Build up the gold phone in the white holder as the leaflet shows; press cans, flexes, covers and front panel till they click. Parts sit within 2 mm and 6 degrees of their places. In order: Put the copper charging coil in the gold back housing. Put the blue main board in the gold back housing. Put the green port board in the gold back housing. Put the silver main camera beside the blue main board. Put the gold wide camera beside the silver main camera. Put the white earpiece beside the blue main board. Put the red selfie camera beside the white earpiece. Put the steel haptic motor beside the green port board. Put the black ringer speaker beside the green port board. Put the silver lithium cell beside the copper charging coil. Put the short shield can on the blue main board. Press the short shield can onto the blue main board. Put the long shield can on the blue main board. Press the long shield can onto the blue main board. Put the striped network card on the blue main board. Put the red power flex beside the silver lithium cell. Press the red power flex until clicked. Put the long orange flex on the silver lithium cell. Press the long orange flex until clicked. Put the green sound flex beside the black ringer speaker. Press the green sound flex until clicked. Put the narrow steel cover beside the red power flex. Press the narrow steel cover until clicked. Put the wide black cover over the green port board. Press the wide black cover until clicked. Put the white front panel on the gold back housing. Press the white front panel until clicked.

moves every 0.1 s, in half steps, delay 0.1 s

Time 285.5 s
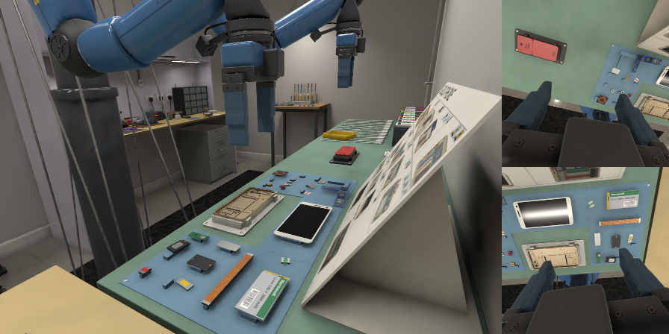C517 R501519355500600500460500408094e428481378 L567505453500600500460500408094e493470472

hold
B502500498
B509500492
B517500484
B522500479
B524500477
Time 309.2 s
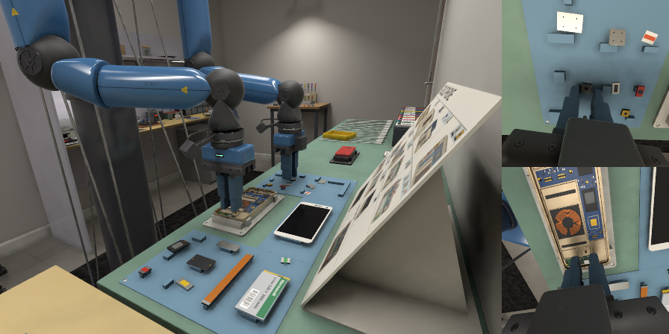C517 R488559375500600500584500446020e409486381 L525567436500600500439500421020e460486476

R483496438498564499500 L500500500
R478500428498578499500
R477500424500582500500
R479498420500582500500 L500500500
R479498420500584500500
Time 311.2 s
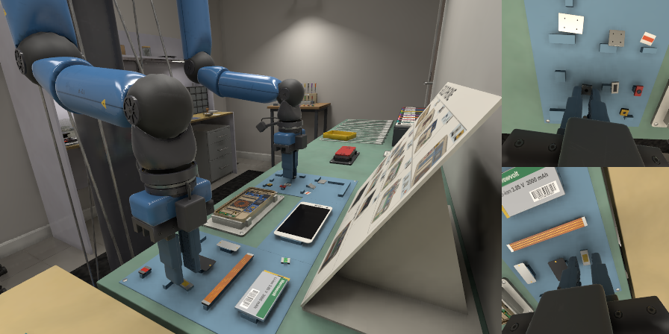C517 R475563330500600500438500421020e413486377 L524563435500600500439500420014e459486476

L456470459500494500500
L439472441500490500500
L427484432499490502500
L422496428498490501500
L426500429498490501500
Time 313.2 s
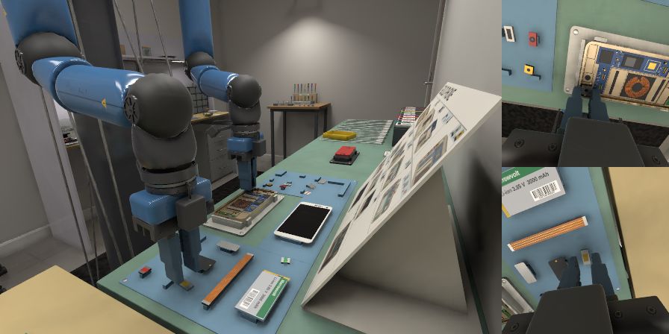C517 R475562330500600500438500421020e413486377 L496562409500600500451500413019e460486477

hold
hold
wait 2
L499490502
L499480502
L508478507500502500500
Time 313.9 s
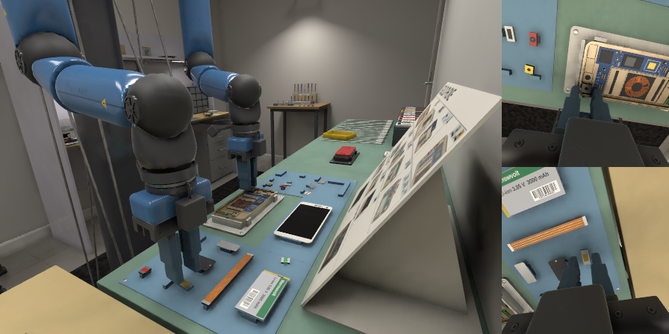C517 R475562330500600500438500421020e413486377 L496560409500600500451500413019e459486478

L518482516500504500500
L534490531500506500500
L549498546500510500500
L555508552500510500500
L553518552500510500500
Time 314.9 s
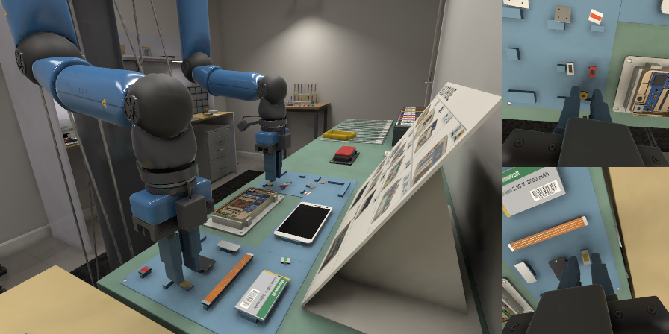C517 R475562330500600500438500421020e413486377 L513563424499600500442499418019e457486478

hold
L498516499500502500500
L498528499
L500524500
L500514500
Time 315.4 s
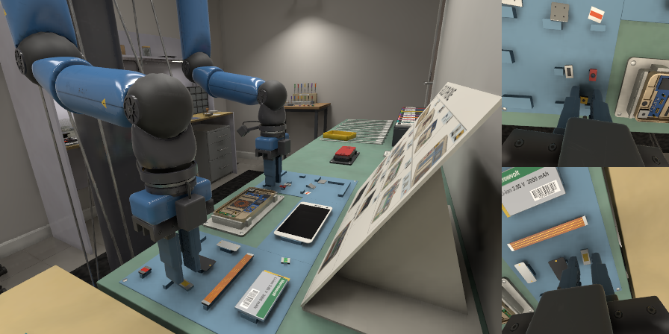C517 R475562330500600500438500421020e413486377 L512567424499600500441499419019e458486478

hold
hold
L500498500500500500491
hold
hold
L500500500
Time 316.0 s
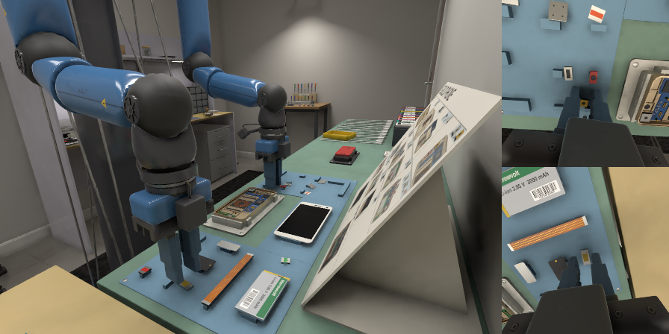C517 R474562330500600500438500421020e413486377 L512568424499600500441499419012e458486478

L500500500500500500497
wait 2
L500488500
L498474499
L495470490500498500500
L490470478500496500500
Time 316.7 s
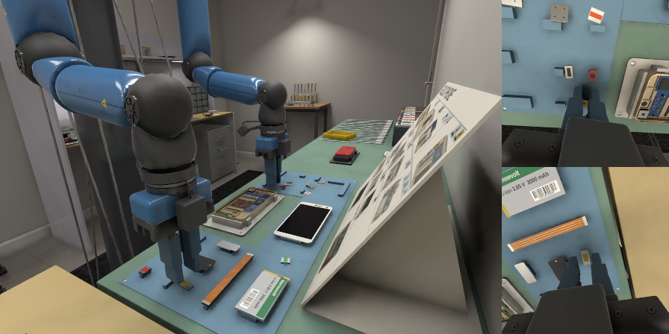C517 R475562330500600500438500421020e413486377 L512564424499600500442499419012e457486478

L483470459500494500500
L476472442500490500500
L472484433500490500500
L474496435500490500500
L481504452500492500500
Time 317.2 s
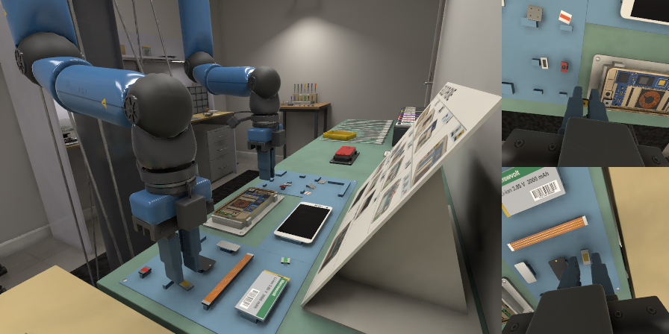C517 R475562330500600500438500421020e413486377 L506558408500600500449500414012e462486474

L488508471
L493506488499498502500
hold
hold
L500510500
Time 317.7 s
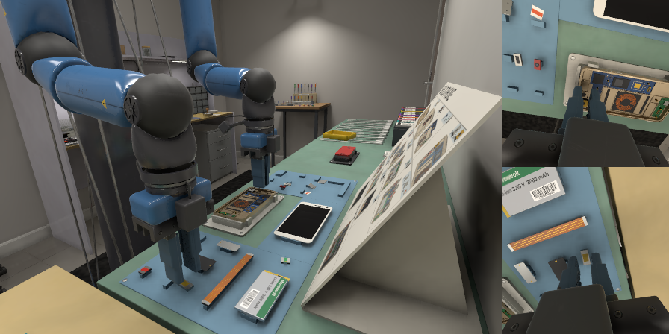C517 R475562330500600500438500421020e413486377 L504559405500600500451500413012e463486471

L500518500
L500514500
L500508500498500499504
hold
hold
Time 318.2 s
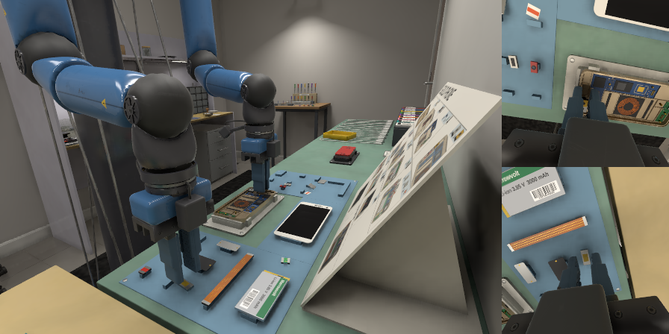C517 R475563330500600500438500421020e413486377 L504562404500600500451499413014e463486471

hold
hold
hold
L500490500
L502480501500502500511
L505478506500510500500
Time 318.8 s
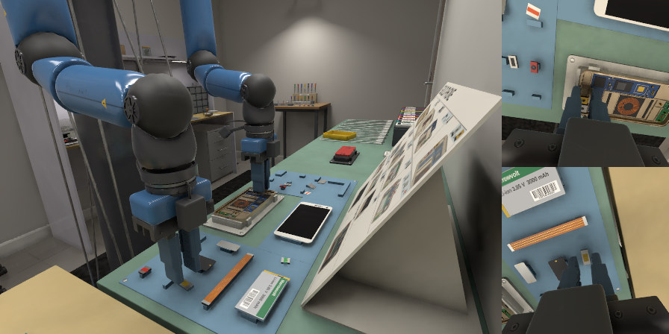C517 R475563330500600500438500421020e413486377 L504561404500600499451499413016e463486471

L509482511500524500500
L518492522502548501500
L528498532501568498500
L534500538500580500500
L536500538500586500500
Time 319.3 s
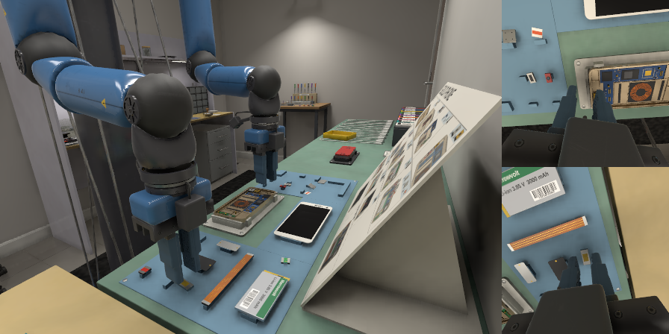C517 R474562330500600500438500421020e413486377 L510558411499600500415499448027e462486474

L536500538501588498500
L536500538501588498500
L534508538501584498500
L531518535501576498500
L521522525500556500500
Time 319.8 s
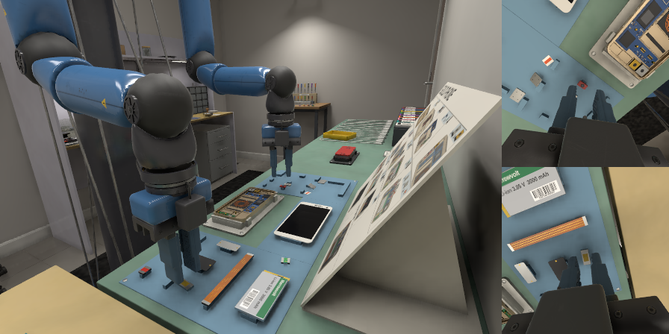C517 R474562330500600500438500421020e413486377 L519559420500600499402500518027e462486474

L514520515500534500500
L506512506501516498500
L502504501
hold
L500498500500500500500
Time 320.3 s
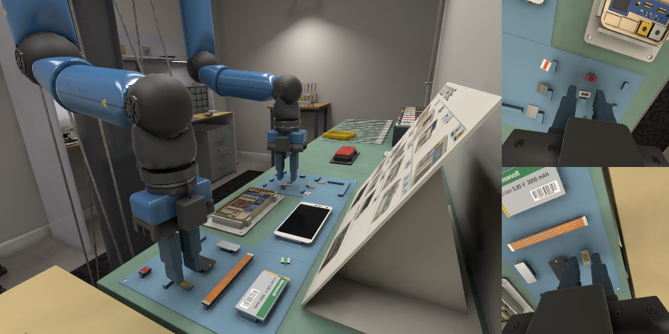C517 R475562330500600500438500421020e413486377 L522563423500600500408500539027e462486474

hold
L500502500
L498516499
L498526499
L498522499
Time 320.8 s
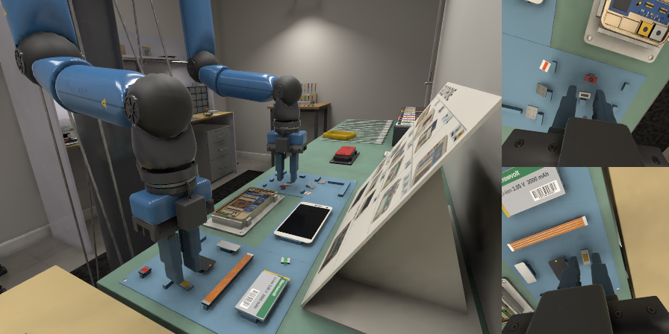C517 R475562330500600500438500421020e413486377 L522566423500600500408500540027e463486473

L500512500
L499506502
L499502502
hold
L500498500500500500488
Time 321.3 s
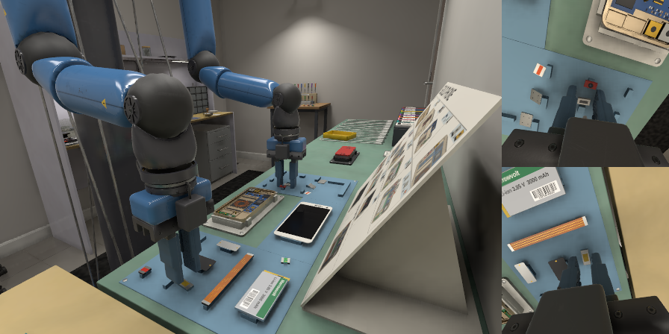C517 R474562330500600500438500421020e413486377 L522568423500600500408500539027e463486473

hold
hold
hold
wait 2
L500488500500500500496
L499474498
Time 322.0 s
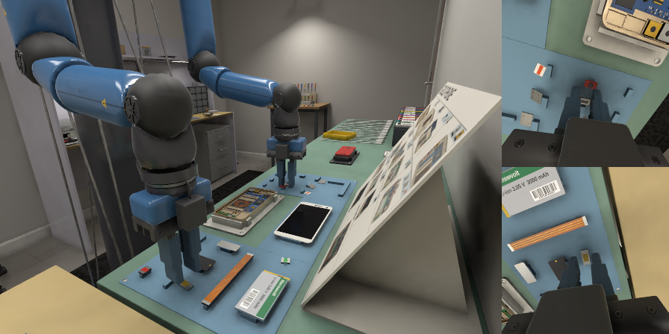C517 R475562330500600500438500421020e413486377 L522567423500600499408500539017e463486473

L490470491500502500500
L482470478500504500500
L464470455500506500500
L448472438502508501500
L442482430500510500500
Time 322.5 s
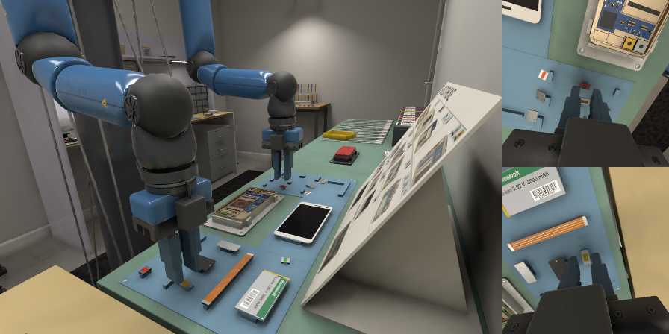C517 R475562330500600500438500421020e413486377 L515559416500600500410500543017e462486473

L444494430499510502500
L458508447499508502500
L475516467
L488512486498502501500
hold
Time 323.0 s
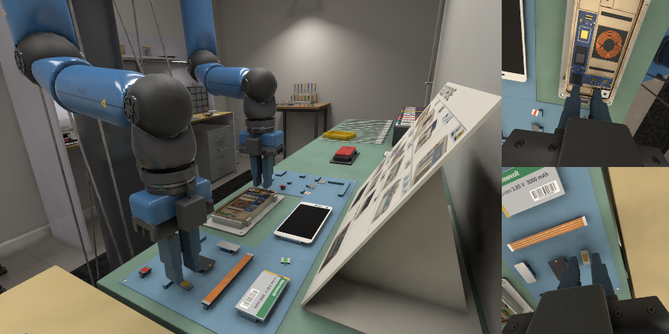C517 R474563330500600500438500421020e413486377 L504560402500600500413500549017e464486470

hold
hold
L500508500
L501516498
L502514499
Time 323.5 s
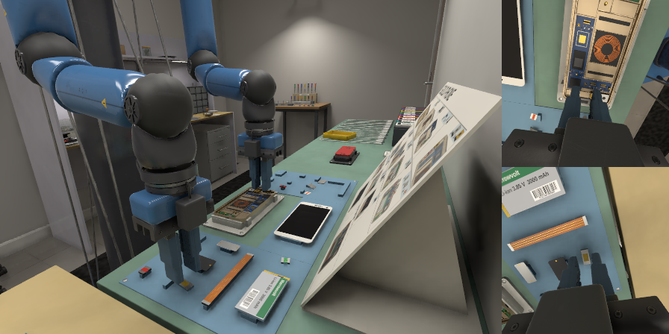C517 R474562330500600500438500421020e413486377 L504562402500600500413500549017e464486469

L502508501500500500510
L500504500500500500505
hold
hold
hold
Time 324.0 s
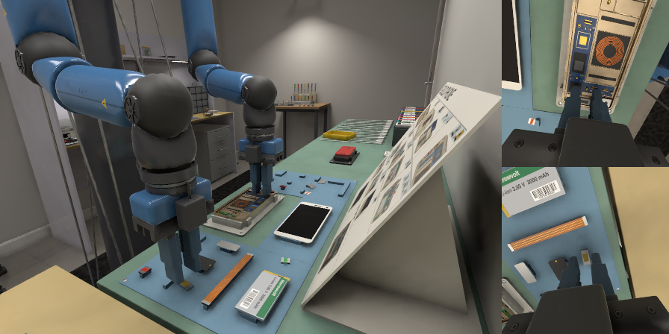C517 R474562330500600500438500421020e413486377 L504563402500600500413500549026e464486469

hold
hold
hold
L499490502
L499480502500498500495
L503474503500490500500
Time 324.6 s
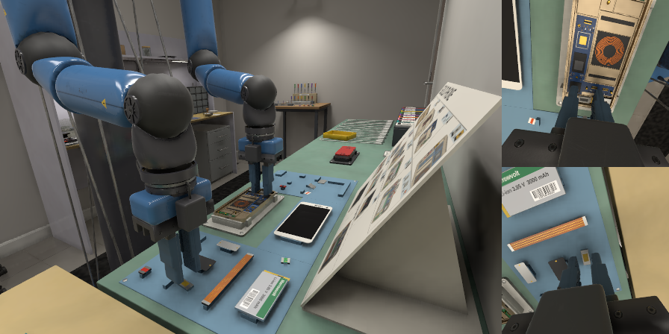C517 R475562330500600500438500421020e413486377 L504562402500600499413500549022e464486470

L506476508500480500500
L514486515502460501500
L521496521502440501500
L521500525500430500500
L523500528500426500500
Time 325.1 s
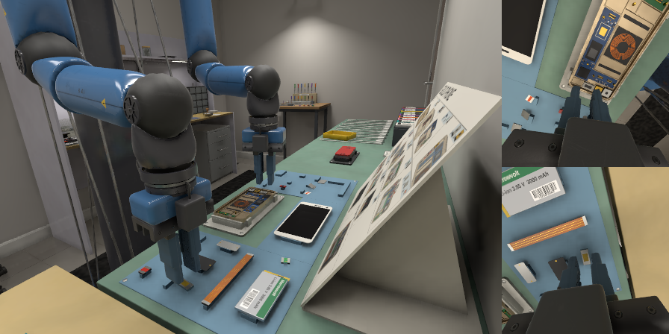C517 R474562330500600500438500421020e413486377 L508558406499600500401499514017e463486471

L525500527500424500500
L523500526500424500500
L523500528501424498500
L523500528502424499500
L523502526500428500500
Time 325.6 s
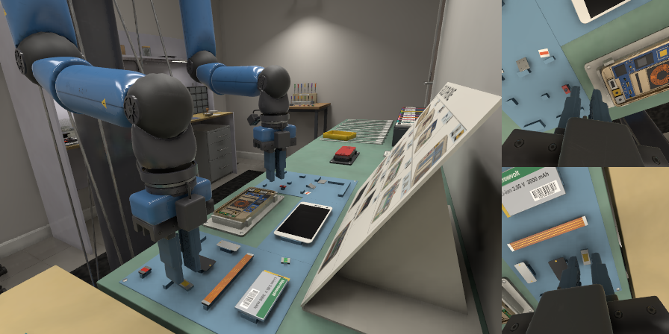C517 R475562330500600500438500421020e413486377 L514558414500600500417500444017e463486473

L522506524500434500500
L516514517500452500500
L510518509500470500500
L503510503500486500500
hold
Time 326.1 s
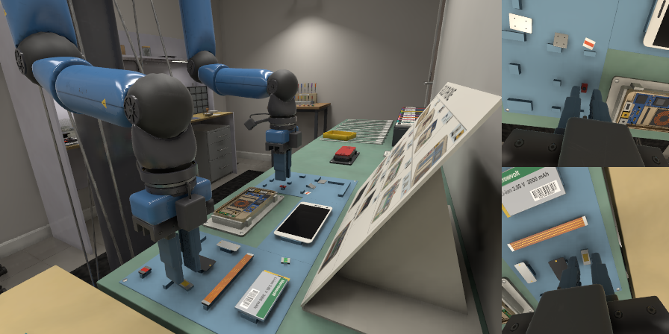C517 R475562330500600500438500421020e413486377 L519561418500600500451500413017e463486473

L500500500
hold
L500502500
L500514500
L499526502
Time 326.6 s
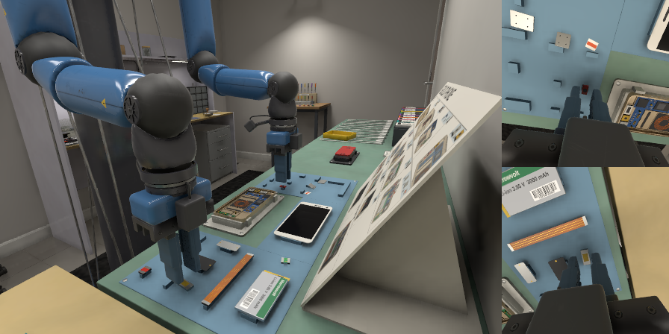C517 R474562330500600500438500421020e413486377 L519562418500600500451500413017e463486473

L499524502
L500514500
hold
hold
L498500499500500500490
hold
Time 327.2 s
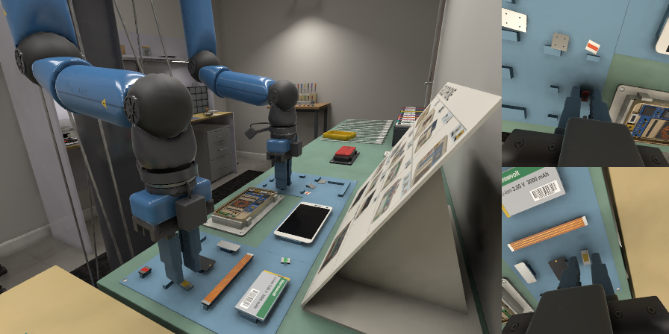C517 R474562330500600500438500421020e413486377 L519566418500600500451500413017e464486472

hold
hold
hold
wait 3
L500486500
L500474500
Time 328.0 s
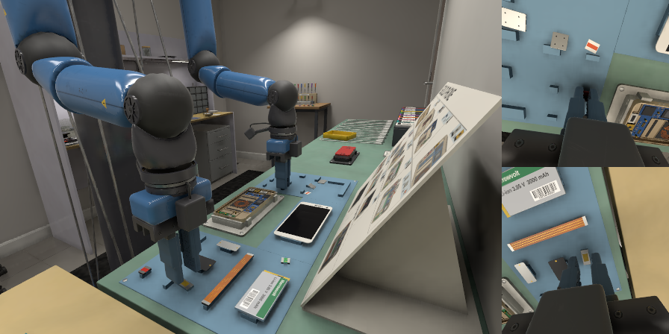C517 R475562330500600500438500421020e413486377 L519566418500600500451500413008e464486472

L495470494
L489472482
L481476465
L474482450
L469490444
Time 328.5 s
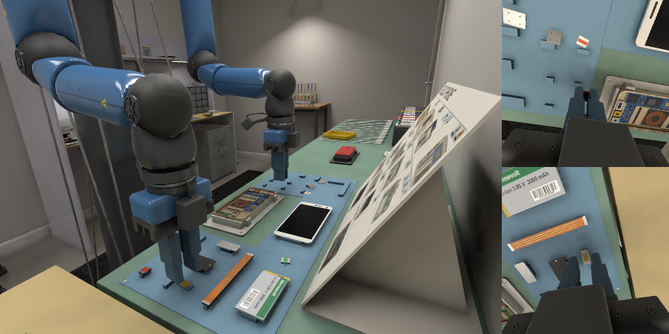C517 R474562330500600500438500421020e413486377 L515558411500600500451500413008e464486471

L470498447
L479504460
L486508477
L493506489
hold
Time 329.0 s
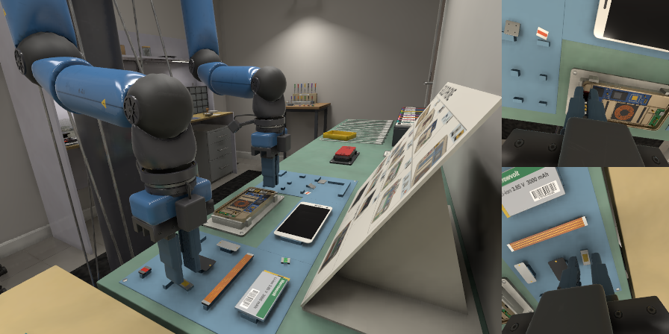C517 R475563330500600500438500421020e413486377 L509559402500600500451500413008e466485467

L500500500
hold
L500502500
L502510501
L502516501
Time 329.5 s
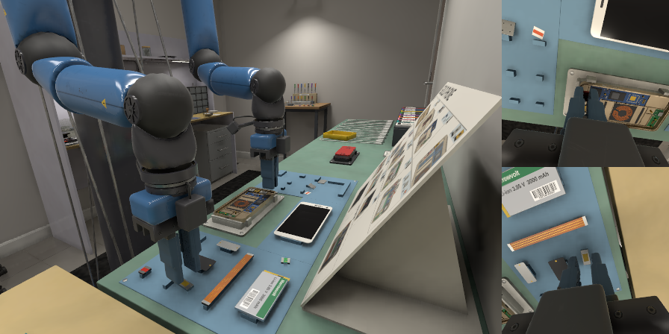C517 R474562330500600500438500421020e413486377 L509560402500600500451500413008e466485467

L500514500
L500508500500500500505
hold
hold
hold
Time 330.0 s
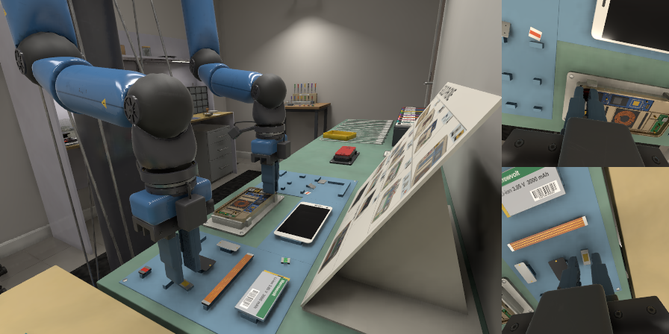C517 R474562330500600500438500421020e413486377 L510562402500600500451500413013e466485467

hold
hold
R502514499 L500490500
R502528499 L502480501500500500510
R501524498 L514474509503500505500
R500514500 L531474520507502511500
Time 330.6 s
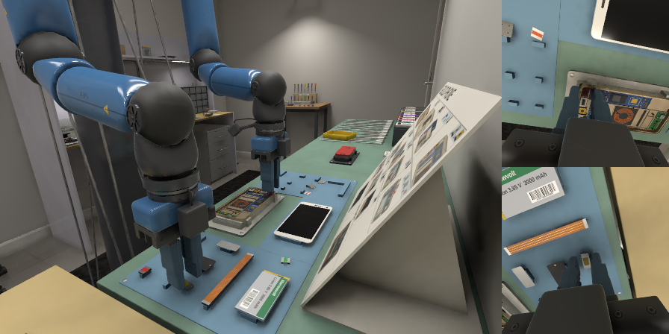C517 R475566330500600500438500421020e414486376 L510560402499600500451500413023e467485467

R500506500 L560486535514502521500
L585500549520502529500
L590508548520502529500
L580514546519504527500
L569516540518504524500
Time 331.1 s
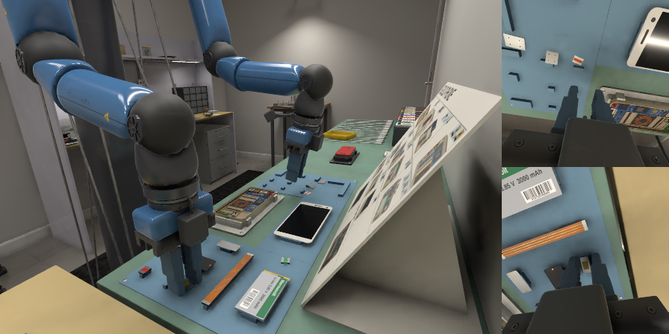C517 R475568330500600500438500421020e414486376 L529558413477596515449501414023e487479453

L551516530514502517500
R500498500500498500489 L531514520508500509500
L514508510503500503500
hold
R498500501
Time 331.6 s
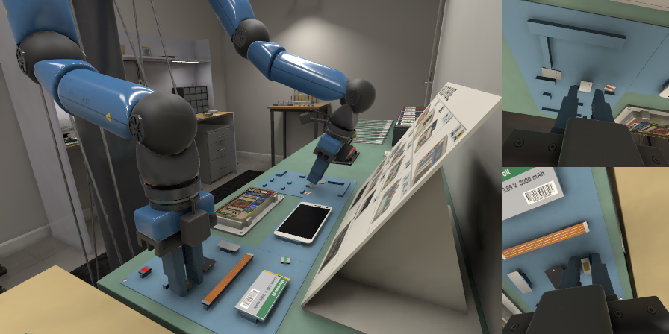C517 R475568330500600500439500421020e414486376 L539562419466591523448502415023e501471446

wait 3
R500500500500500500497
hold
hold
R500488500
R501474502
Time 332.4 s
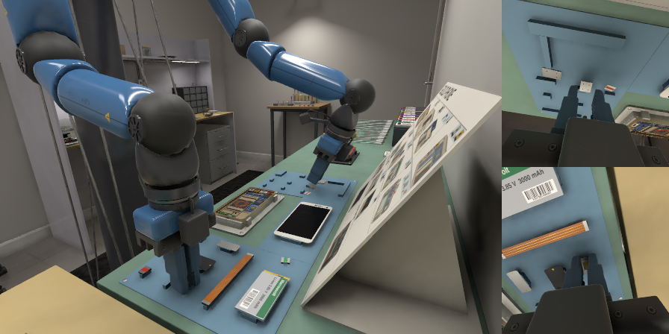C517 R475567330500600500439500421011e414486377 L539562419467591523448503415023e501471446

R502470513
R505470531500498500500
R511470558500496500500
R517472581500494500500
R518484598500492500500
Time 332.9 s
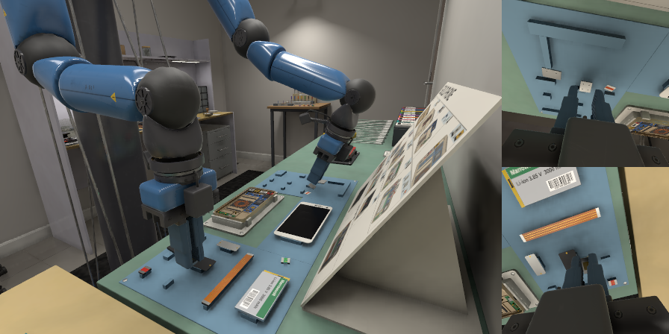C517 R477559339500600499441499420011e409486381 L539562419467591523448503415023e501471446

R521494603500490500500
R522500605502490501500
R522500605502492499500
R519500600502492499500
R518502591502492501500
